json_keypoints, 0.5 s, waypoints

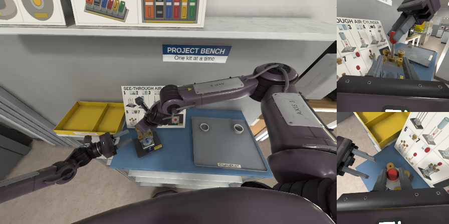R 472 59 235, 44 44 -78, 71 -70 0, 27. L 443 136 190, 34 -94 -3, -94 -34 1, 45. Base. Camera 132 -13 704, 64 -12 -76, -19 -98 0
{"right": {"points": [419.3, 6.0, 328.8, 455.1, 75.4, 234.7, 488.5, 42.3, 234.7]}, "left": {"points": [402.0, 248.5, 193.7, 412.6, 124.7, 190.1, 473.6, 147.0, 189.8]}, "base": [0.0, 0.0, 0.000]}

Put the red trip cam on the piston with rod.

{"right": {"points": [421.0, 8.6, 329.4, 449.4, 80.4, 232.5, 493.4, 36.7, 232.8]}, "left": {"points": [413.9, 214.1, 193.6, 429.5, 92.1, 189.8, 480.6, 110.8, 189.6]}}
